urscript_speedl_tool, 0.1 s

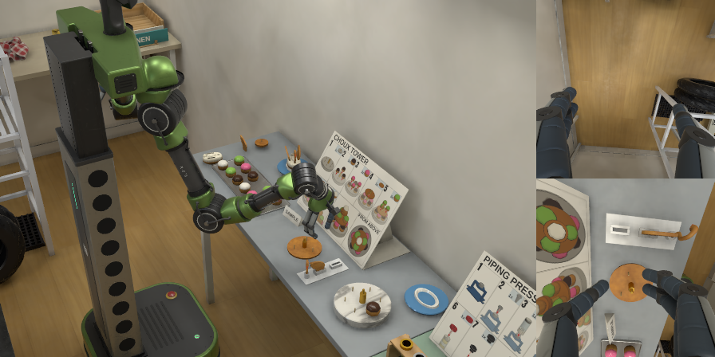R 155 1330 1709, 0 100 0, -78 0 -63, 45, tips 0 -32 145, 12 31 146, -12 30 146. L -699 1387 2668, 0 100 0, -88 0 -48, 126, tips 0 75 145, 12 -74 147, -12 -74 147. Base. Camera 1444, 0 55 83, 100 1 0

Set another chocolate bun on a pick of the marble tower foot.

speedl(in_tool([-0.237, -0.072, 0.013, 0.03, -0.06, -0.39]), a=5) # right
rq_move(163) # right
set_thumb([0.000, 0.000, 0.000]) # right
set_index([0.000, 0.000, 0.000]) # right
set_middle([0.000, 0.000, 0.000]) # right
speedl(in_tool([0.000, 0.000, 0.000, 0.00, 0.00, 0.00]), a=5) # left
rq_move(0) # left
set_thumb([0.000, 0.000, 0.000]) # left
set_index([0.000, 0.000, 0.000]) # left
set_middle([0.000, 0.000, 0.000]) # left
set_base([0.000, 0.000, 0.00])
